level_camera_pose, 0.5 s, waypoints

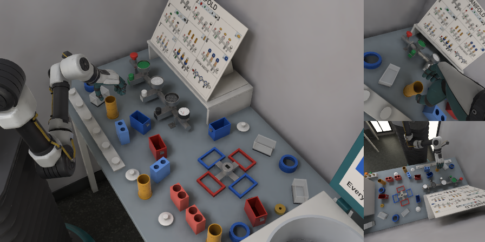R -262 1070 1099, 0 100 0, 76 0 65, 51, tips 15 15 125, 21 81 126, 4 82 125, -12 82 122, -27 83 109. Base. Camera 1186, 0 74 67, 100 0 0
R434767525500600500576500565051t500500500i500500500m500500500r500500500l500500500 B500500500

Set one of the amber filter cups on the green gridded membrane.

R434768525500600500576500565053t500498500i500500499m500499500
